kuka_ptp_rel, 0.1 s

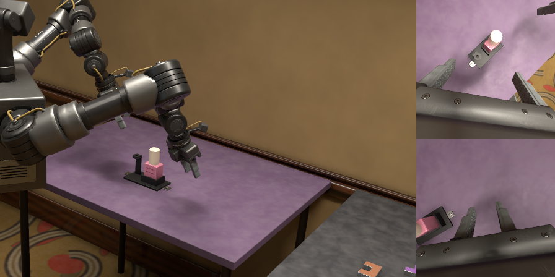R joints 119 18 -125 108 -50 -6 -17, 596 -133 124, 43 11 -90, 24 -97 0, 38. L joints 128 25 -100 138 -68 0 1, 446 114 224, 43 -19 -88, -41 -91 0, 110. Torso joints 620. Base. Camera -154 -1692 908, 42 83 -36, 90 -42 9

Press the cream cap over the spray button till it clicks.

END
